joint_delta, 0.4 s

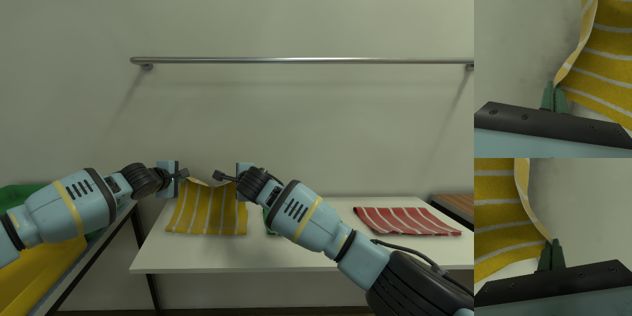R joints 110 4 -63 59 18 -52 -36, 818 -7 104, 90 17 -41, 42 -1 91, 2. L joints 121 32 -86 67 52 -30 -46, 831 186 104, 87 -29 -41, -42 1 -91, 2. Torso joints 276. Base. Head 0 22. Camera 246 0 414, 93 0 -37, 0 -100 0

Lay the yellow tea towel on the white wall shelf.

R497497500480519515482498 L495490496485511494494498 B500500500
